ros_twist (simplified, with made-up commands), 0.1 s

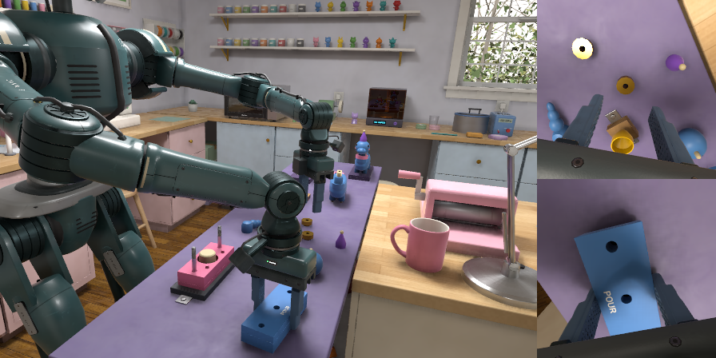R 575 -156 818, 0 0 -100, -99 15 0, 56. L 546 175 896, 0 0 -100, 70 -71 0, 54. Base. Camera 732 -670 1212, -31 90 -29, 94 34 3

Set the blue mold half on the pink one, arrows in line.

right_twist: {linear: {x: 0.000, y: 0.000, z: 0.065}, angular: {x: 0.00, y: 0.00, z: 0.00}}
right_gripper: {position: 0.046}
left_twist: {linear: {x: 0.000, y: 0.000, z: 0.000}, angular: {x: 0.00, y: 0.00, z: 0.00}}
left_gripper: {position: 0.054}
cmd_vel: {linear: {x: 0.000, y: 0.000}, angular: {z: 0.00}}
